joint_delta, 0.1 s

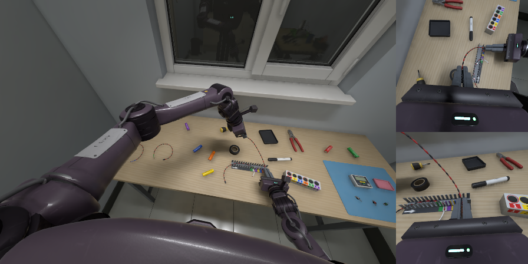R joints -29 36 -14 105 16 -11 -148, 470 -301 36, 90 1 -44, 1 -100 0, 3. L joints 76 2 -81 57 -61 0 -123, 575 -153 184, 8 -54 -84, -99 -14 -1, 3. Torso joints 804. Camera 131 10 710, 63 10 -77, 16 -99 0

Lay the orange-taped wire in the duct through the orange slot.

R508492491480503513497501 L492508498512506495500501
